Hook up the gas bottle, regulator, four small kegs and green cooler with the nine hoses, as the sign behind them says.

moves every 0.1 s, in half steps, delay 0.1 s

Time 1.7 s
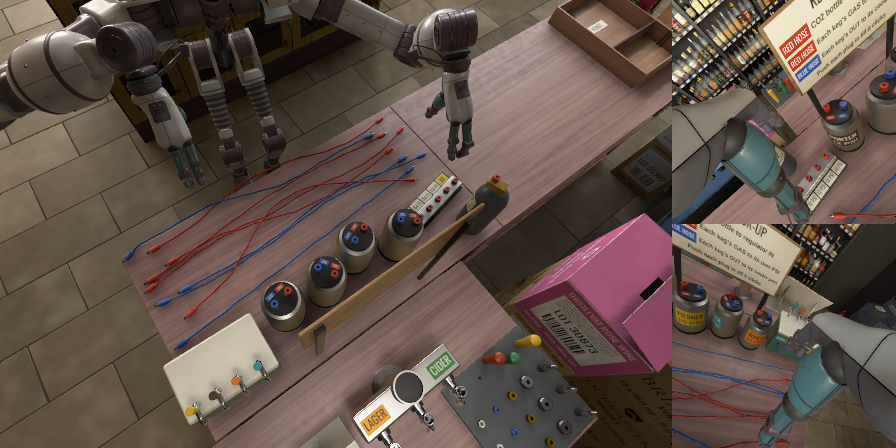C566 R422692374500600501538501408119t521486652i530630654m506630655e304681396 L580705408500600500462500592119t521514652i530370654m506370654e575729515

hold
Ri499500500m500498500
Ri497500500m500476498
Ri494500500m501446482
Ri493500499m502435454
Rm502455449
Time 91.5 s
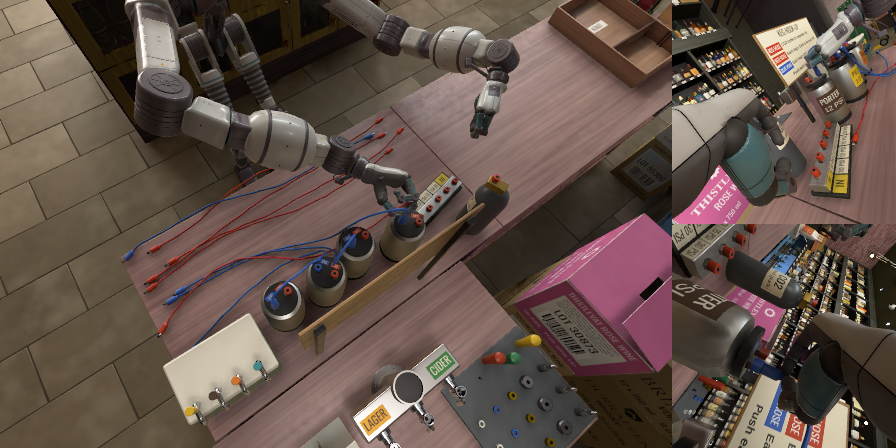C566 R559732358541515410591501541000t520547634i528567638m509556582e410675397 L622748440489588454521547585010t524464633i526420635m508446593e562754557

R494498498t507519489i504480486m500500498
Rt506520488i504479485
hold
R496502501m500500499
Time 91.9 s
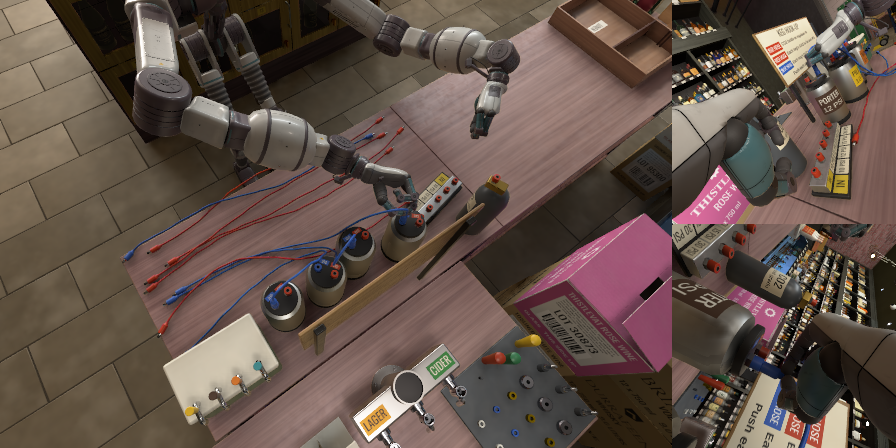C566 R559731358541515410591501541000t521548634i527567637m509556580e409673397 L622748440489588454521547586010t524464633i526420635m508446593e562754557

hold
hold
R496502501
R495502503t505515490i504483488m500500501
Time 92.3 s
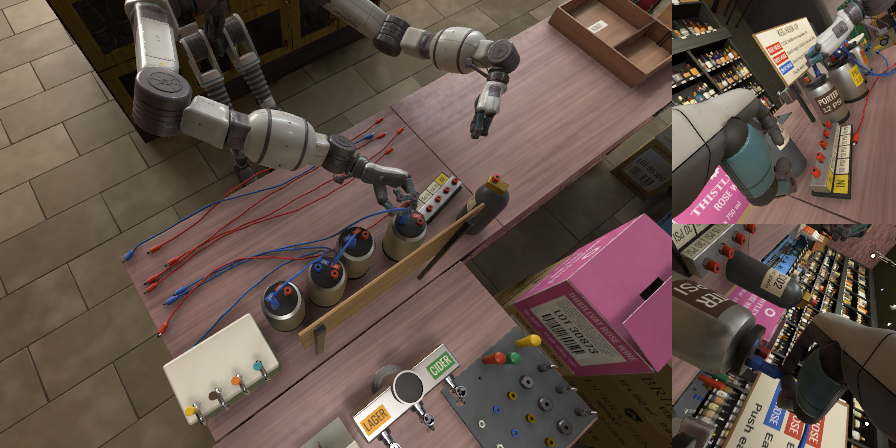C566 R559731358541515410591501541000t521548634i527567638m509555579e409673397 L622748440489588454521547586010t524464633i526420635m508446593e562754557

R493502504t504503496i501497495m500499507
R492500508t503492500i499510498
R487498519t503489501i499513498m499499510
R481494532t501489501i499510498m499500508
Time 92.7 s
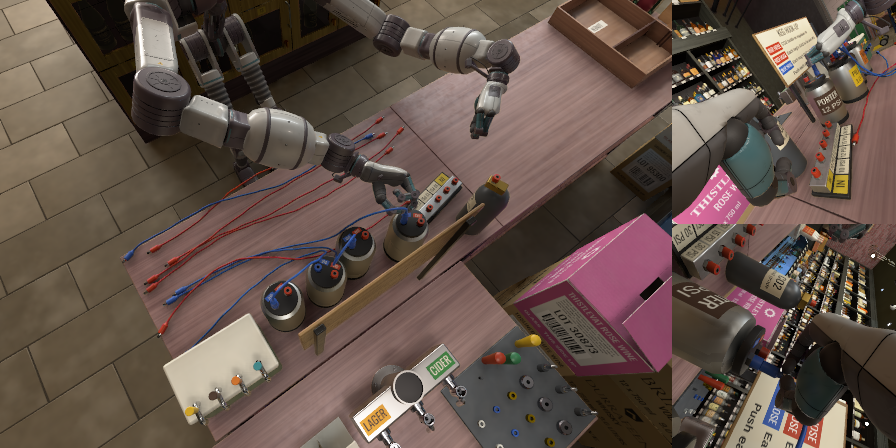C566 R558731360541515410591502541000t524544633i527574636m509554586e409673397 L622748440489588454521547586010t524464633i526420635m508446593e562754557

R477484548t500495500i499505500e485468502
R472474559i500501500
R470468569i500499500
R470468569e482458506
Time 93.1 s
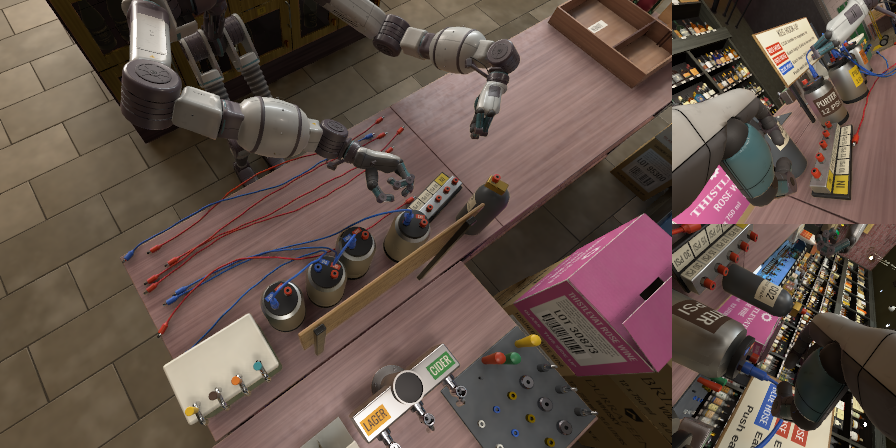C566 R553727370541515410591502542011t524536633i526581635m508554592e405668397 L622748440489588454521547585010t524464633i526420635m508446593e562754557

R472474559i500499500
R478478544
R488490524
hold
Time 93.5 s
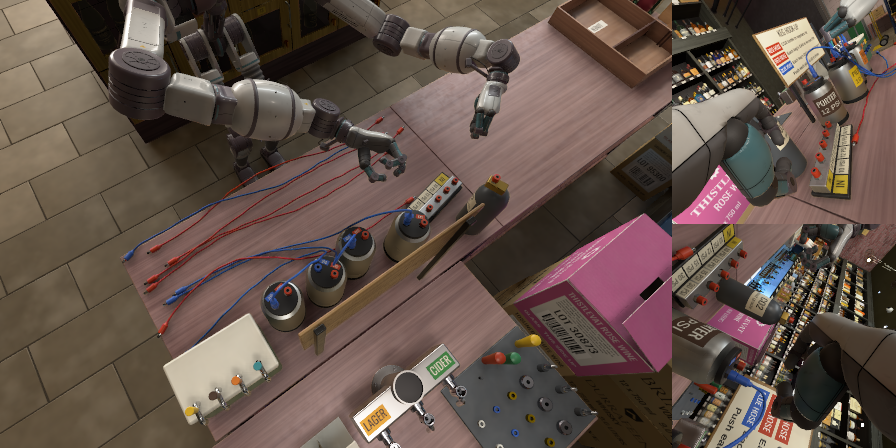C566 R548722382541515410591502541010t524536633i526580635m508554592e401660398 L622748440489588454521547585010t524464633i526420635m508446593e562754557

R502502501
hold
hold
hold
R492496498504502501500 L498494508502498501500
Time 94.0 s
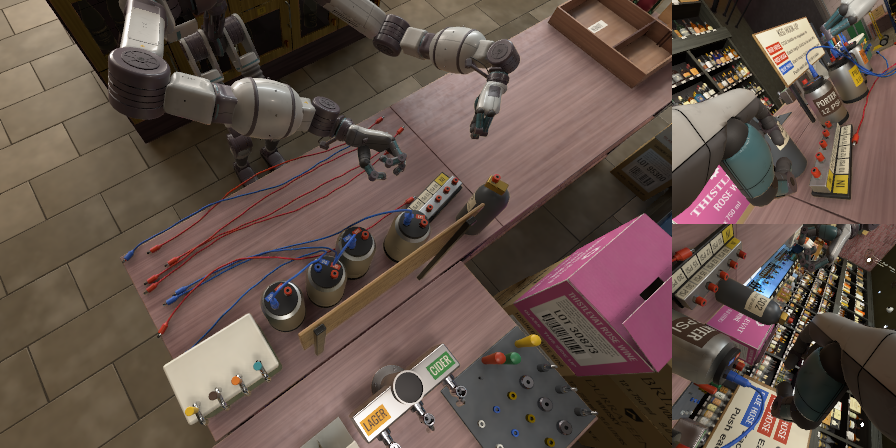C566 R548722382541516410591502541010t524536633i526580635m508554592e402660398 L622748440489588454521547586010t524464633i526420635m508446593e562754557

R481490493508504500500 L498488516506494500500
R460478486515506500500e461472500 L498474531510488501500
R442468479520508501500 L495462542514484502500
R423458472526510503500 L494452556518480501500
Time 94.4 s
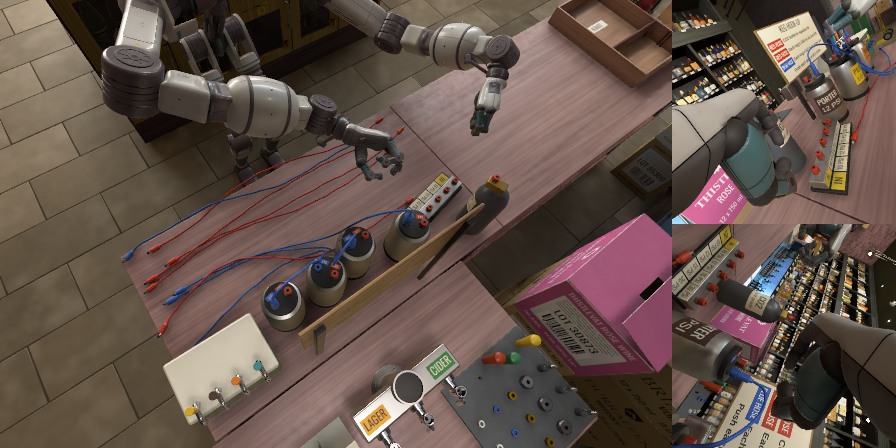C566 R544721380538521410592500539010t524536633i526580635m508554592e398658398 L622746443491590457517544588010t524464633i526420635m508446593e563753561

R409458468530510504500 L493446564521476499500
R402462464532512504500e394472501 L492444568522476502500
R402470462534514505500e391492498 L492446568524476502500
R403482460534514505500e393506499 L495446567524474502500
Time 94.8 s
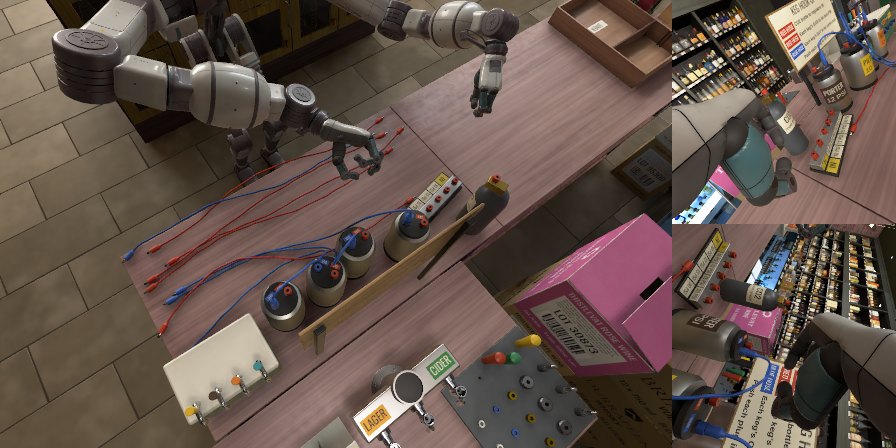C566 R526713375532539414595494532010t524536633i526580635m508554592e378650398 L621736457496595469502531595010t524464633i526420635m508446593e566748573

R401490460534512505500e392516501 L497446565524474502500
R399500459534512505500e396528502 L497444567522476502500
R399502459534514505500e399524507 L495444567522476502500
R397506459534514505500e406528511 L495452559522478502500
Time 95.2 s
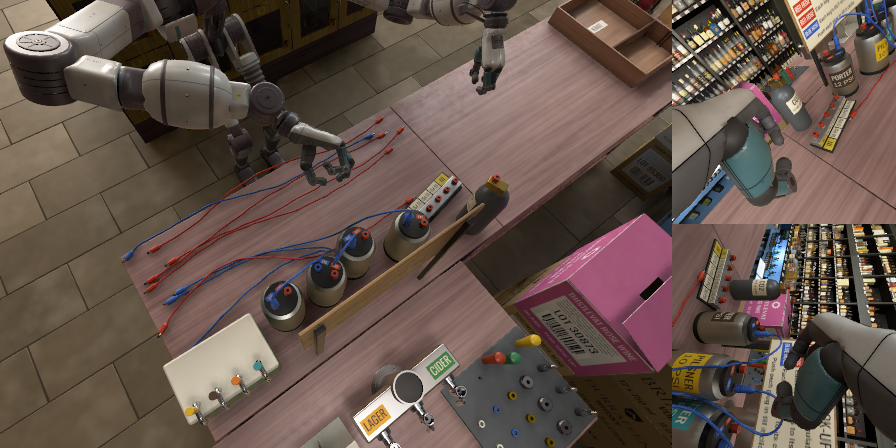C566 R505711367523560423597490522010t524536633i526580635m508554592e356654398 L620724472500599485484514598010t524464633i526420635m508446593e570739583

R399502459534514505500e410528514 L498460549518482501500
R400504457534512505500e418536514 L499472535512488501500
R400502457534512505500e419536516 L500482523508492500500
R398502457534514505500e427534518 L499494510506496502500
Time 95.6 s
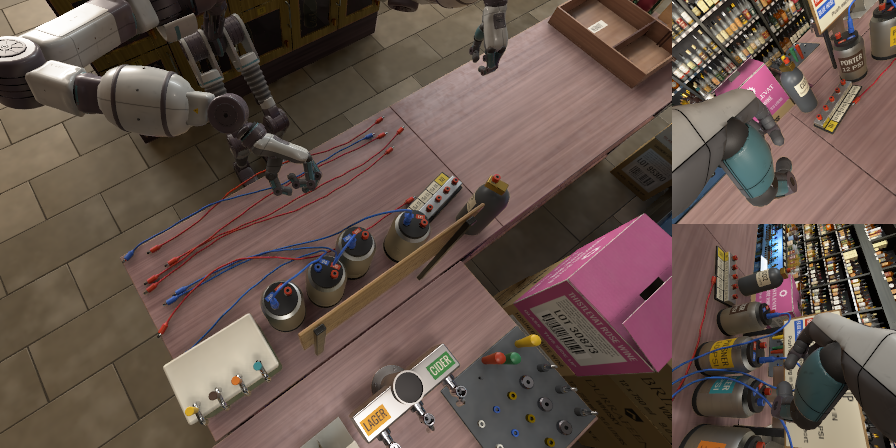C566 R483713360515577438599488510010t524536633i526580635m508554593e336660401 L620716483500600498471502596010t524464633i526420635m508446593e572731588

R398500457533514507500e435526520 L499498502
R398500457533512507500e441520522
R398502457534512505500e447520521
R396502456534514505500e451522520
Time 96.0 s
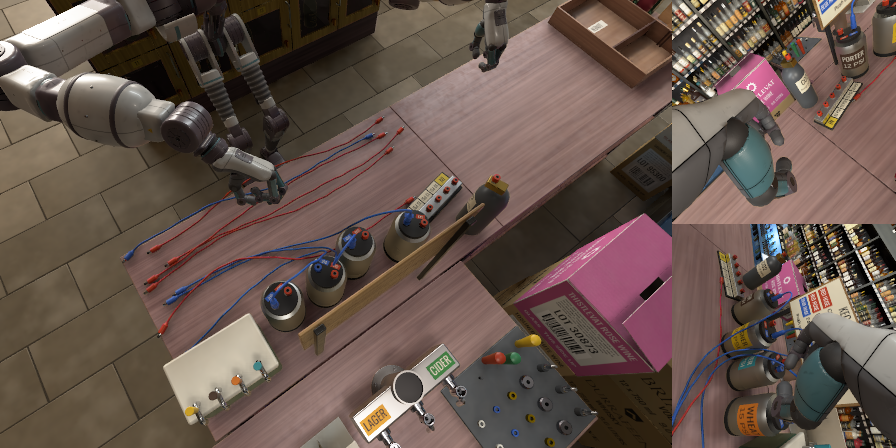C566 R461713352509590457599490499010t524536633i526580635m508554593e322666406 L620715484500600500469500595010t524464633i526420635m508446593e573729588

R396504454533514507500e461522517
R398502455533514507500e467520514
R400504457533512507500e474516512
R409504460530512506500e479512511
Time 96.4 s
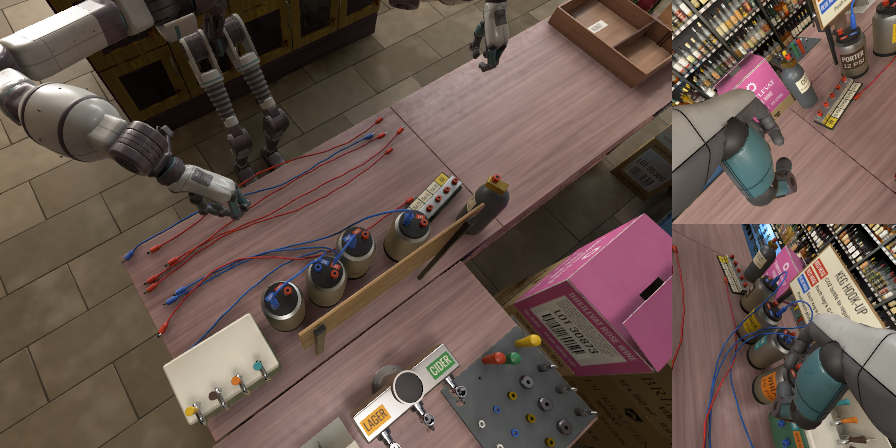C566 R439714345504598480599494488010t524536633i526580635m508554593e312671410 L620715484500600500469500595010t524464633i526420635m508446593e573729588

R422502465526510505500e485506509
R444502475517508505500
R465502485512504503500
R485500494
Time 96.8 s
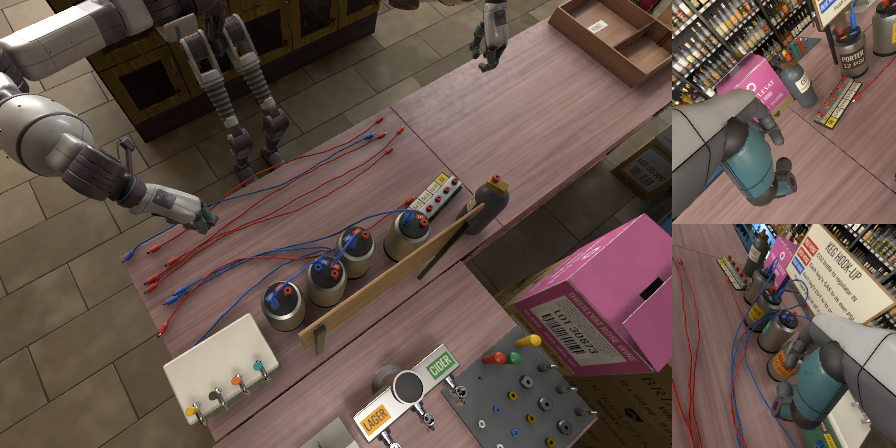C566 R422715339501600498598498480010t524536633i526580635m508554593e308674412 L620715484500600500469500595010t524464633i526420635m508446593e573730588

hold
hold
hold
hold
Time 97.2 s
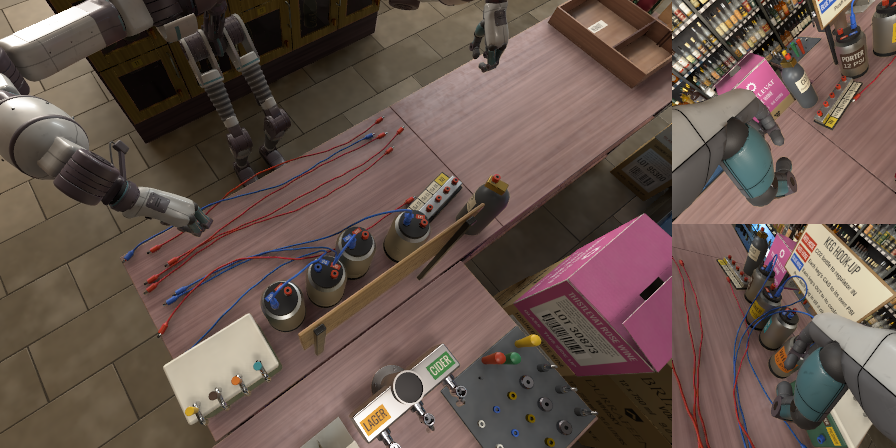C566 R420715338500600500598500480010t524536633i526580635m508554593e308674412 L620715484500600500469500595010t524464633i526420635m508446593e573730588

hold
B500498500
B500495500
B500492500
B499488500
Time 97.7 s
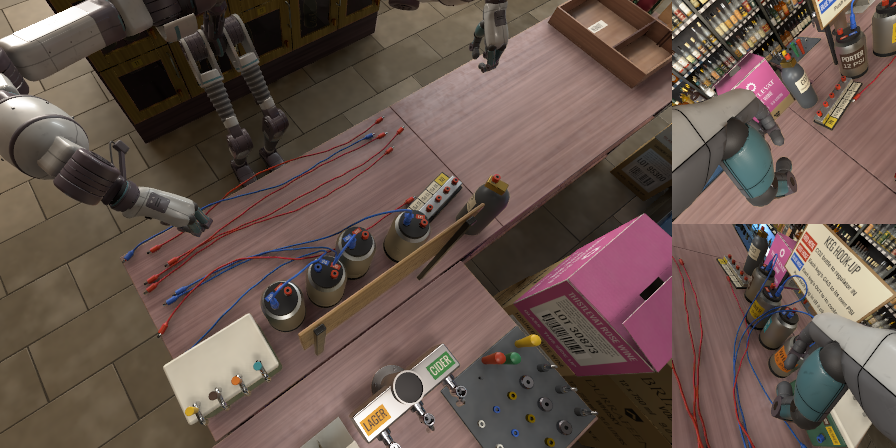C566 R419715338500600500598500480010t524536633i526580635m508554593e308674411 L619715484500600500469500595010t524464633i526420635m508446593e572730587

B499484500
B499481500
B499478500
B499475500
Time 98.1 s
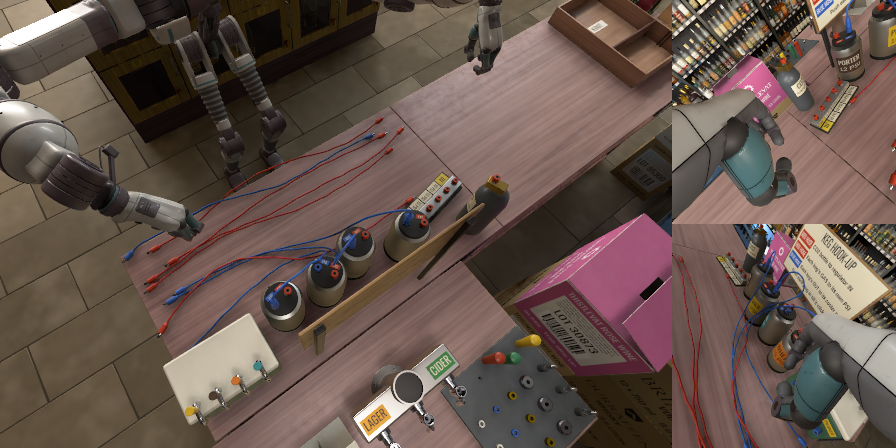C566 R414715334500600500598500480010t524536633i526580635m508554593e303674408 L614715480500600500469500595010t524464633i526420635m508446593e567730584

B498472501
B498470501
B498468500
B499466500
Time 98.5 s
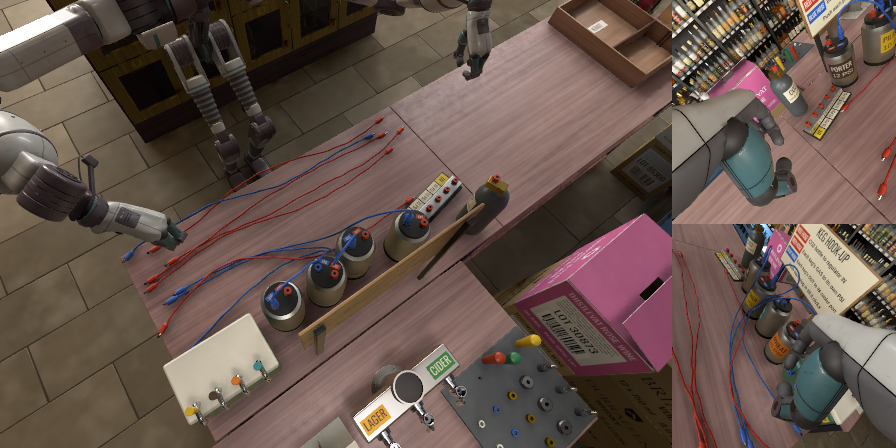C566 R405715328500600500598500480010t524536633i526580635m508554593e293674401 L605715475500600500469500595010t524464633i526420635m508446593e557730578

B498464500
R501502498 B498462500
B498461500
B498460500
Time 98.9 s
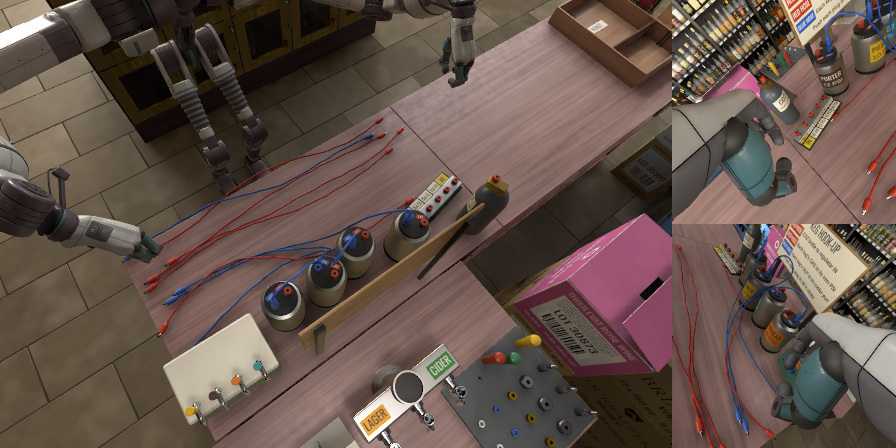C566 R393715320500600500598500480010t524536633i526580635m508554593e281674393 L592715466500600500469500595010t524464633i526420635m508446593e545730570

B498459500
B498459500
B498459501
B498460501
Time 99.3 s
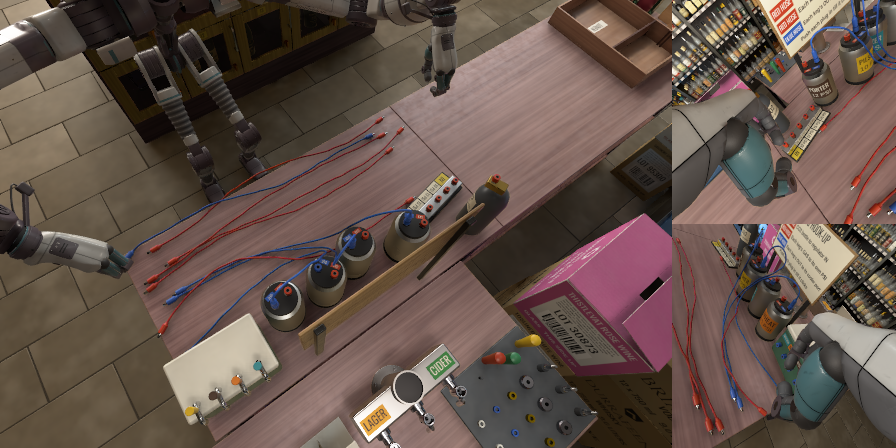C566 R378715311500600500598500480010t524536633i526580635m508554593e267674384 L578715457500600500469500595010t524464633i526420635m508446593e531730560

B498460500
B498461500
B498463500
B498465501
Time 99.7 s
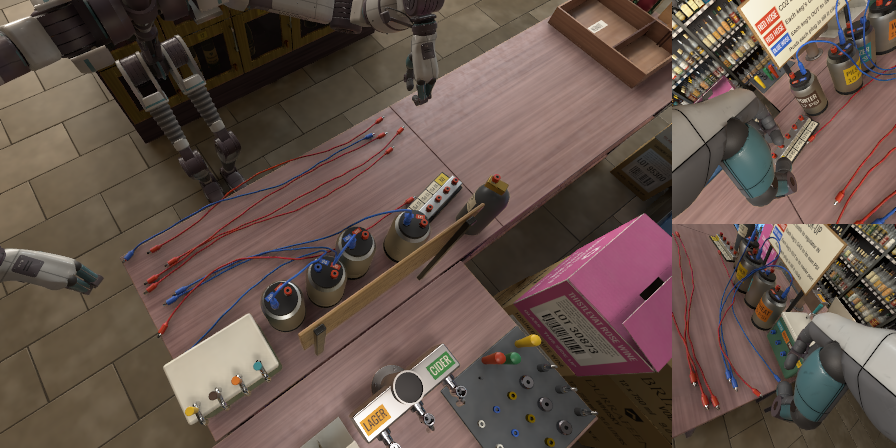C566 R364715301500600500598500480010t524536633i526580635m508554593e253674375 L564715448500600500469500595010t524464633i526420635m508446593e517730551

B498466500
B498468500
B499471500
B499474500
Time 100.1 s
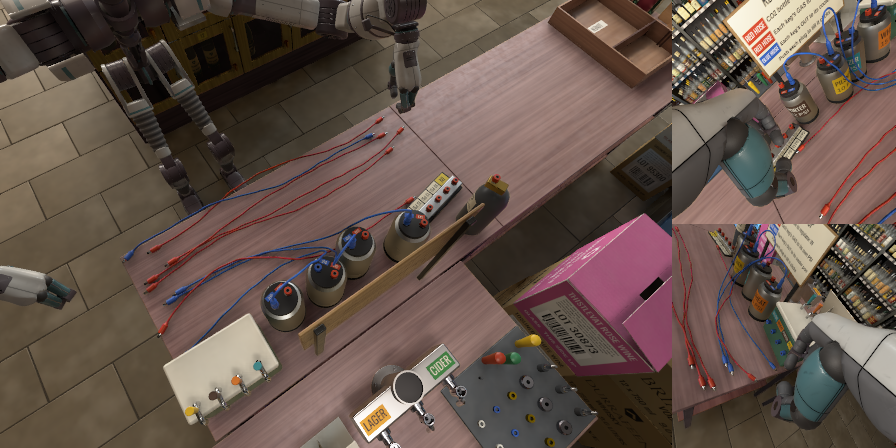C566 R353715294500600500598500480010t524536633i526580635m508554593e241674367 L552715440500600500469500595010t524464633i526420635m508446593e505730544

B499477500
B499479500
B499482501
B499486500
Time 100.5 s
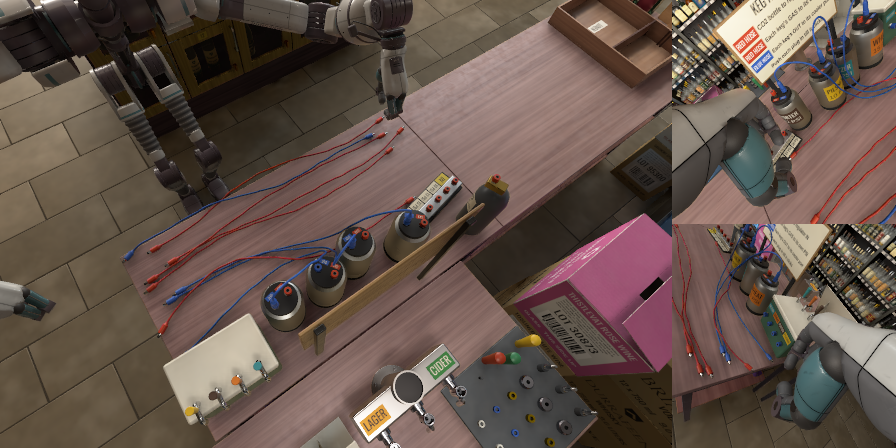C566 R343715287500600500598500480010t524536633i526580635m508554593e231674360 L543715434500600500469500595010t524464633i526420635m508446593e495730537

B499490500
B500493500
hold
hold
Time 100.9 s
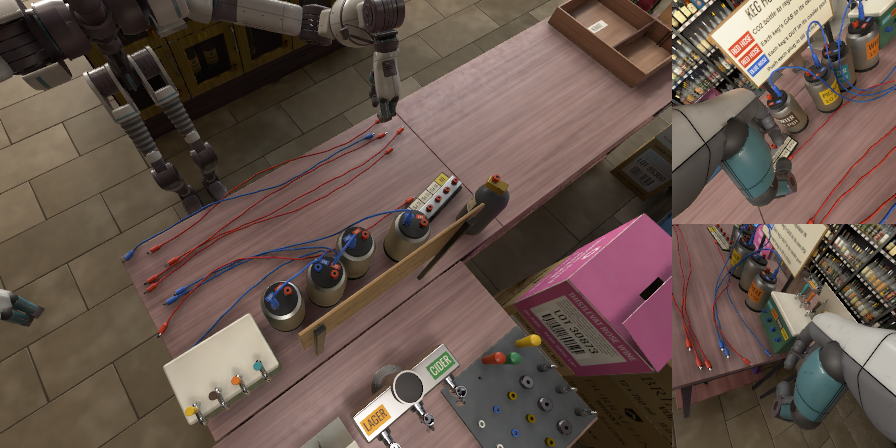C566 R340715285500600500598500480010t524536633i526580635m508554593e229674358 L539715432500600500469500595010t524464633i526420635m508446593e492730536

hold
hold
hold
hold
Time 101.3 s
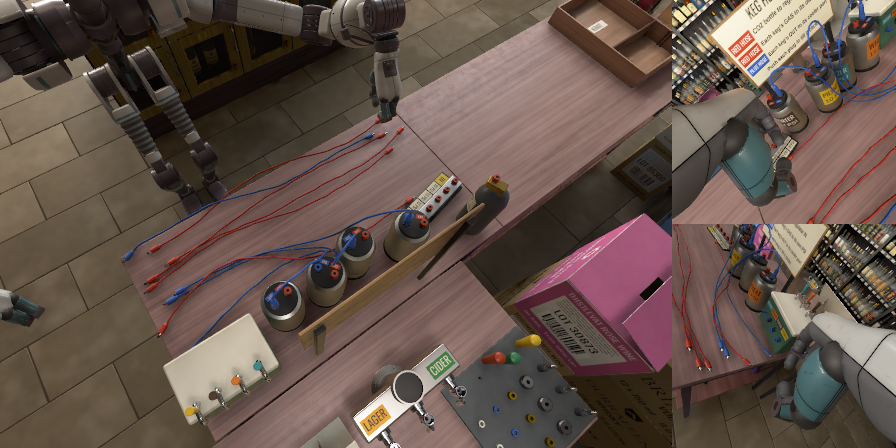C566 R341715285500600500598500480010t524536633i526580635m508554593e229674358 L540715432500600500468500595010t524464633i526420635m508446593e492730535

hold
hold
hold
R505502497500498500500 L491502494500498500500
R510506492501496498500 L479504484500496500500
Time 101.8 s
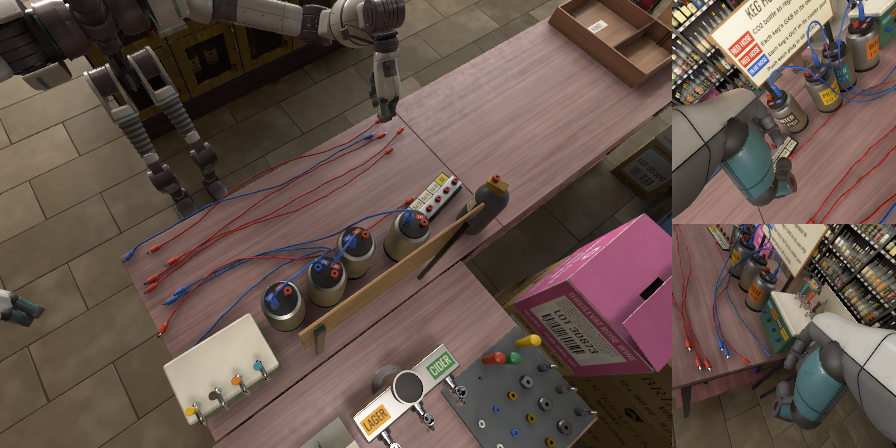C566 R340715285500600500598500480010t524536633i526580635m508554593e229674358 L539715432500600500469500595010t524464633i526420635m508446593e492730535

R519510482499494496500 L461508469500494500500
R527514476500492494500 L446512455499490502500
R537520470500488492500 L428516442498488501500
R545522464501484490500 L420516436498486501500
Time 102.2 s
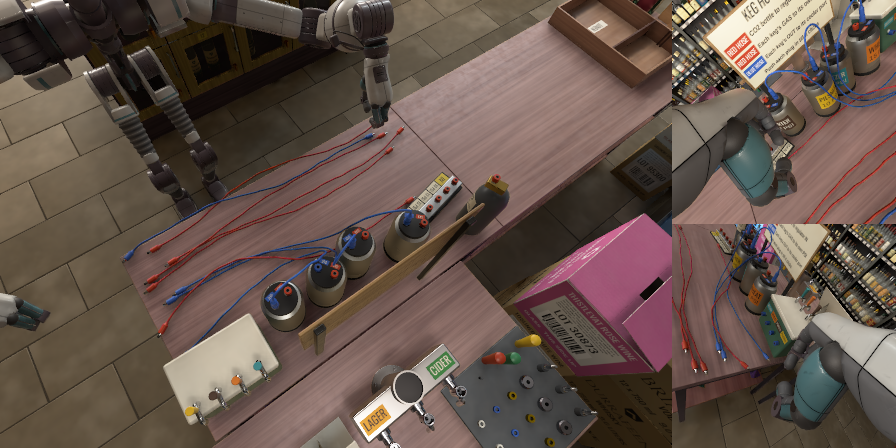C566 R344717282503600500599497484010t524536633i526580635m508554593e232674356 L532716427499600500464500593010t524464633i526420635m508446593e492732533

R547524463501484490500e556504469 L414516432498486501500
R547524461501484490500e557504471 L414516432498484501500
R547524463501484490500e559510472 L412518434497484503500
R547524463499484489500e561512473 L412518434497486503500
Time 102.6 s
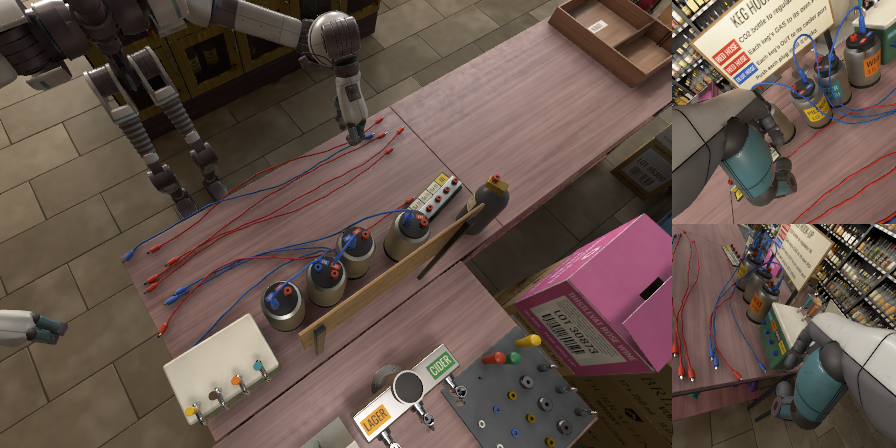C566 R354721274510600501599490496010t524536633i526580635m508554593e243675350 L514720413499600498454501589010t524464633i526420635m508446593e491737525

R547524463499486489500e560518474 L414518432498486501500
R547522463499486489500e567520472 L414516432498486501500
R547524463500484492500 L412518432499484502500
R547522463500484492500 L412518432499484502500
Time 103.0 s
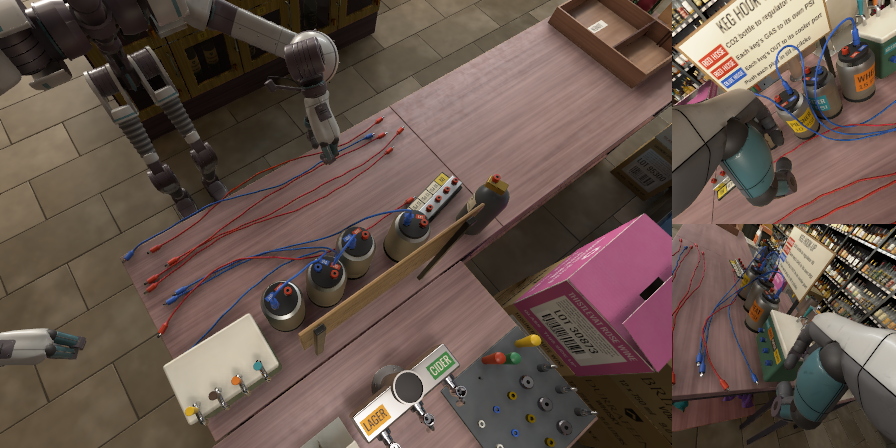C566 R364726267517599503598483507010t524536633i526580635m508554593e257678344 L496723399497600497445501583010t524464633i526420635m508446593e488742512

R542520467500488492500 L414518432498486501500e495494439
R534518474500490492500 L414516434498486501500e498484444
R523510481498492493500e544524491 L415514437498484501500e501474442
R515506489e529520493 L412512434497484503500e493478432
